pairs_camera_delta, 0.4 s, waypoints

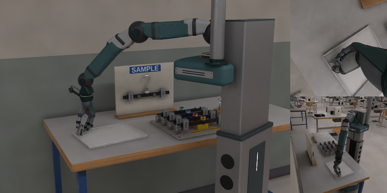R -318 151 1757, -41 88 -24, 57 45 69, 21, tips 15 29 125, 21 66 125, 4 64 126. Base. Camera 593, -1 -97 -23

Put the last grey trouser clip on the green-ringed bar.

grip=-19 thumb thumb_x=+1 thumb_y=+13 thumb_z=-4 index index_x=-1 index_y=-8 index_z=-2 middle middle_x=+1 middle_y=-4 middle_z=-2 | base forward=+0 left=+0 turn_left=+0.0
